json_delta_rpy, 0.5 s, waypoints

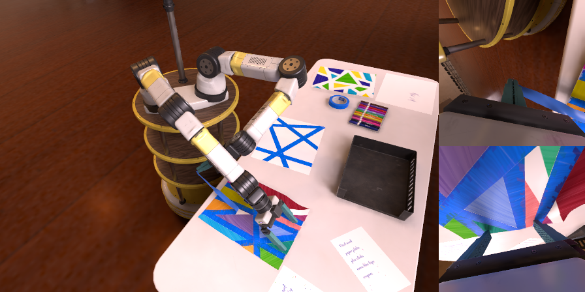R 820 275 18, 45 51 -73, -75 66 0, 110. L 478 4 72, -28 -67 -69, 79 26 -56, 1. Camera 1220 3 929, -71 9 -70, 19 98 -7

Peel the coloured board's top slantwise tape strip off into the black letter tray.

{"right": {"position": {"x": -2.2, "y": -0.8, "z": -11.1}, "rotation": {"roll": -0.8, "pitch": 0.4, "yaw": 0.1}}, "left": {"position": {"x": -36.5, "y": -51.9, "z": 6.9}, "rotation": {"roll": -7.3, "pitch": 0.0, "yaw": -4.3}, "grip": 0.00}}
